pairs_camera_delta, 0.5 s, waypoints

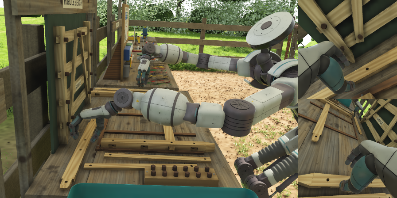R -37 -110 2013, -6 96 27, -36 23 -90, 54, tips 22 20 153, 30 95 155, 5 95 155. L -275 161 1251, -32 91 26, 95 30 11, 51, tips 21 -22 153, 30 -94 154, 6 -94 154. Base. Camera 588, 5 -96 -29

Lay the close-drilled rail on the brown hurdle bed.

R: position x=-45 y=-56 z=+154 rotation rx=+2.3 ry=-21.3 rz=-7.0 grip=+1 thumb thumb_x=+0 thumb_y=+0 thumb_z=+0 index index_x=+0 index_y=+0 index_z=+0 middle middle_x=+0 middle_y=+0 middle_z=+0 | L: position x=+0 y=+1 z=+0 rotation rx=+0.0 ry=+0.0 rz=-0.1 grip=+1 thumb thumb_x=+0 thumb_y=+0 thumb_z=+0 middle middle_x=+0 middle_y=+1 middle_z=+0 | base forward=+0 left=+0 turn_left=+0.0
